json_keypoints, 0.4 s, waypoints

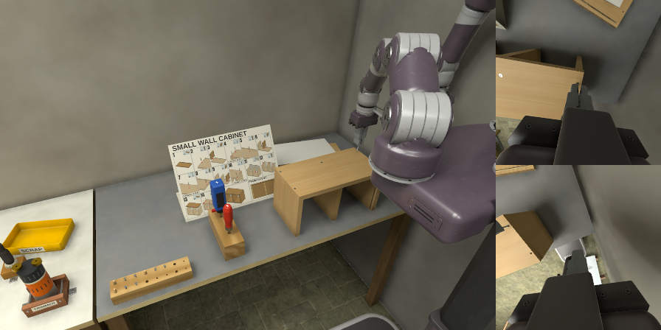R 385 -275 1123, -1 0 -100, -20 -98 0, 0. L 495 -93 1039, 0 0 -100, 1 -100 0, 6. Base. Camera -327 683 1659, 77 -29 -57, -36 -93 -2
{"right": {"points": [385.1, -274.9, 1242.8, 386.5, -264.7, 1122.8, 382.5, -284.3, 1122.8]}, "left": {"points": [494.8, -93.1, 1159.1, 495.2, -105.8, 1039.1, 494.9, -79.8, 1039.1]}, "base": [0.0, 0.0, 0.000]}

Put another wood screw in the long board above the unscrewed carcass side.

{"right": {"points": [385.0, -274.7, 1242.9, 386.4, -264.4, 1122.9, 382.4, -284.0, 1122.8]}, "left": {"points": [495.4, -92.1, 1151.3, 495.8, -102.0, 1031.3, 495.6, -82.0, 1031.3]}, "base": [0.0, -0.1, 0.000]}
